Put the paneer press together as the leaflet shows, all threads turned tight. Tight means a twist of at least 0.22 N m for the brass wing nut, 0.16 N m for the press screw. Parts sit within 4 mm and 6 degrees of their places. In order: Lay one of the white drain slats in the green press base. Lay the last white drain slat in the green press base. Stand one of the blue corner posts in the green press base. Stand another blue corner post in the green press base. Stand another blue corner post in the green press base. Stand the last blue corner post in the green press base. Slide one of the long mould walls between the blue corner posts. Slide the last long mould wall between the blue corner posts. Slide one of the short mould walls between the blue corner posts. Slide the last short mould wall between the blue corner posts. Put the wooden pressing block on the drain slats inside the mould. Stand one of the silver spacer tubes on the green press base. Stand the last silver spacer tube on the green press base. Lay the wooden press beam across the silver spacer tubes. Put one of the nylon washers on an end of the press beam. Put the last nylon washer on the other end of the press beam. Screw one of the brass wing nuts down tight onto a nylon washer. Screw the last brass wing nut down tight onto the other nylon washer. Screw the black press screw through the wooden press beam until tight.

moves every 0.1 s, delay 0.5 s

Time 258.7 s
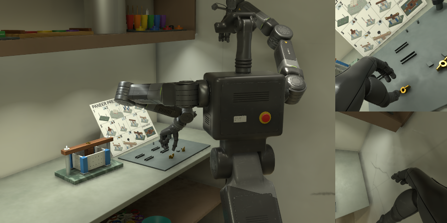C514 R577526766500600500481500598096t515488623i521606624m504606625r487607622l472604602e633521700 L503658702499600500582501443026t515474624i524433625m506433625r490460566l479461560e455580664

hold
L502505499
L502511499500501500500
L502515498
L501514498t500497500i500502500m500502500
L501509499t500495500i500504500m500505500
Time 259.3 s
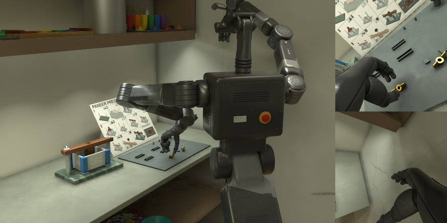C514 R577526765500600500481500598096t515488623i521606624m504606625r487607622l472604602e633521700 L504661702500600500582500443026t515474624i524433625m506433625r490460566l479461560e456582665

L501504499t500495500i500504500
Lt500495500i500504500m500505500
Lt500496500i500504500m500505500
Lt500496500i500504500m500505500
Lt500495500i500505500m500505500
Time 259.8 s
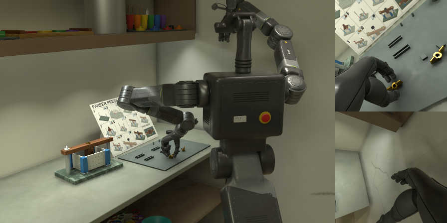C514 R577526765500600500481500598096t515488623i521606624m504606625r487607622l472604602e633521700 L504666702500600500582500442024t515472624i524434625m506434625r490460566l479461560e457585666

Lt499500500i500505500m501500500
Lt500495499i500502500m500502499
Lt501486495i499504498m500506497r500500498l500500498
Lt503478491i498507496m499510495r500500497l501500497
Lt502484494i498507497m499508496
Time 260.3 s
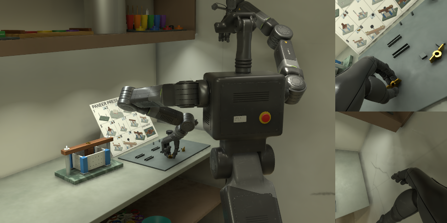C514 R577526765500600500481500598096t515488623i521606624m504606625r487607622l472604602e633521700 L504667702500600500582500442011t515466625i524440625m506441626r490460566l479461560e458586666

Lt502485495i498510497m500509496r500500497l501499497
Lm500508497r500500497
Li498512496r500500497l500500498
L500497500t501484494i498511496m499507497r500500497l500500498
L496489499500499500500t501485495i498510497m500506498l500500498
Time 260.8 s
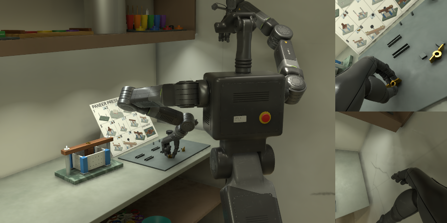C514 R577526765500600500481500598096t515488623i521606624m504606625r487607622l472604602e633521700 L504667702500600500582500442006t515463624i524440625m506443625r490460564l479461558e458586666

L490480498500498500500r500499497l500499498
L477470495500495500500e481479482
L464464493500491500500e475474472
L450459492500487500500t502484494m499506496r499499499l500499498e468472458
L441458491500485500500e468476448
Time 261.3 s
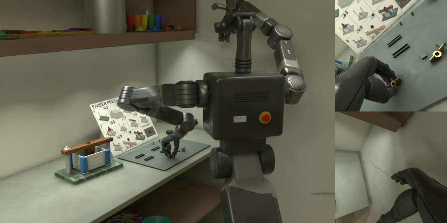C514 R577526765500600500481500598096t515488623i521606624m504606625r487607622l472604602e633521700 L504667702500600500582500442006t515464624i524441626m506444625r491460559l479460554e458586666

L437460490500484500500e470480442
L435462489500484500500i498511496m500506498r500498499e477485442
L434464489500483500500t502483494m500506497e482488444
L434466489500483500500i498512495m500507497
L434468489499483501500t502482493
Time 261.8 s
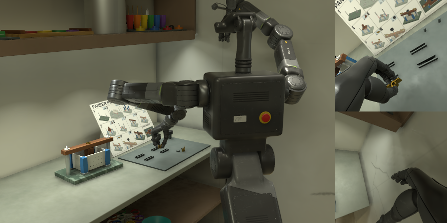C514 R577526765500600500481500598096t515488623i521606624m504606625r487607622l472604602e633521700 L488651699500600500589500454006t515464624i524440626m506444625r490459557l478458551e448576654

L433471489499483501500
L438478490500484501500t502480492i498512495
L444484491500486501500t502479492i498513495m500508496
L459495493500490501500
L474503496500494501500
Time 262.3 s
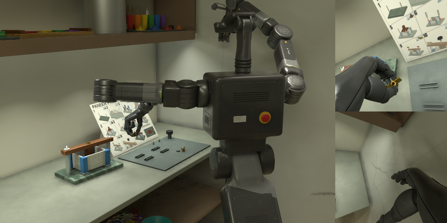C514 R576526765500600500481500598096t515488623i521606624m504606625r487607622l472604602e633521700 L456633692501600500598499480006t515463624i524441626m506444625r490457556l478458551e438569625

L489505498500497501500
hold
hold
hold
hold
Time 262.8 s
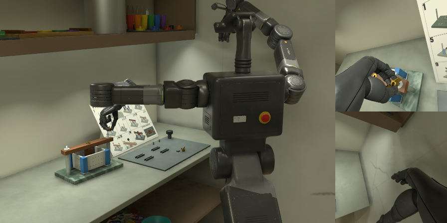C514 R576526765500600500481500598096t515488623i521606624m504606625r487607622l472604602e633521700 L429626687501600500600499503005t515463624i525441625m506444625r490457556l478458551e437569611

hold
L503500499501500501500
L504501498502500501500
L504503498
L502504499
L501505499t503480492i497514494
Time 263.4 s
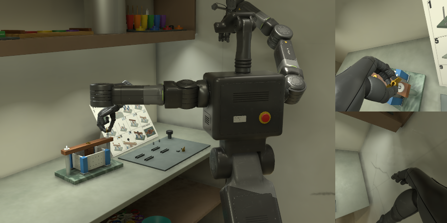C514 R577526765500600500481500598096t515488623i521606624m504606625r487607622l472604602e633521700 L427628686500600500600500505005t515463624i525441625m506444625r490457556l478458551e437570611

L501505500
L501498499
hold
hold
hold
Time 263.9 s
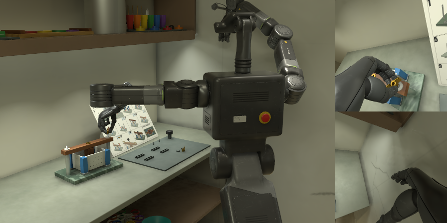C514 R577526765500600500481500598096t515488623i521606624m504606625r487607622l472604602e633521700 L428629686499600501600501505005t515463624i525441625m506444625r490457556l478458551e437570610

hold
hold
hold
L501501499
L501504499t502479492i496514495m500507497
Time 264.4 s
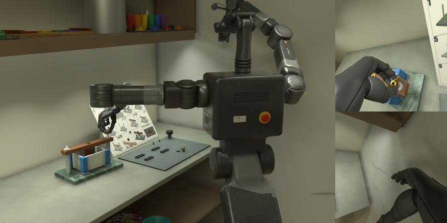C514 R576526765500600500481500598096t515488623i521606624m504606625r487607622l472604602e633521700 L428629686499600501600501505005t516463624i525441625m506445624r490457556l478458551e437570610

L501505499
L501498499
hold
hold
hold
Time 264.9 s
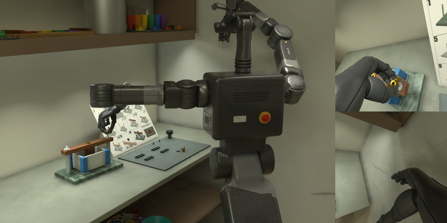C514 R577526765500600500481500598096t515488623i521606624m504606625r487607622l472604602e633521700 L428630686499600501600501505005t516463624i525441625m506445624r490457556l478458551e437570610

hold
hold
hold
L501500500
hold
